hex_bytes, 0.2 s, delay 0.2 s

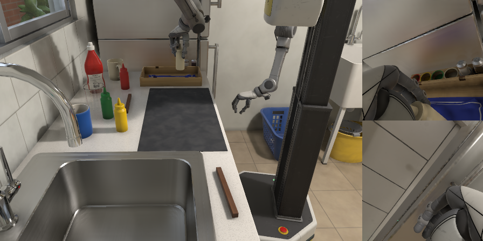R 347 738 1495, -26 97 5, -95 -26 17, 15, tips 16 35 135, 25 66 135, 7 66 135, -11 66 131. L -3 342 1293, 1 100 0, 59 -1 -81, 33, tips 14 -25 134, 26 -74 135, 7 -75 135, -11 -47 60. Base. Camera 1400, 0 47 88, 100 0 0

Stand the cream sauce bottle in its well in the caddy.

800800800800800800DAE8008008008008008008008008008008008009405F8811800800800D1B800800800800800800800800800800800800800800800
